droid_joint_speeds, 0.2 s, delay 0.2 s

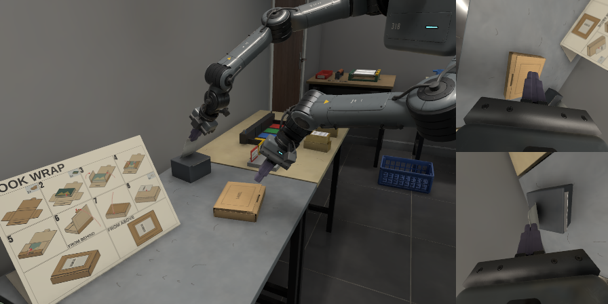R joints 78 21 -119 51 -55 -27 88, 670 -362 969, 38 -48 -79, -49 62 -61, 0. L joints 49 22 -82 90 -37 -52 10, 515 -10 953, 50 -20 -84, 78 -31 54, 0. Torso joints 601. Base. Camera 771 813 1392, -18 -91 -38, -98 21 -2

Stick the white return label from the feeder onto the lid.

[0.09, 0.07, 0.04, 0.11, -0.09, -0.01, 0.00, 1.00, 0.00, 0.00, 0.00, 0.00, 0.00, 0.00, 0.00, 1.00, 0.000, 0.000, 0.000, 0.00]
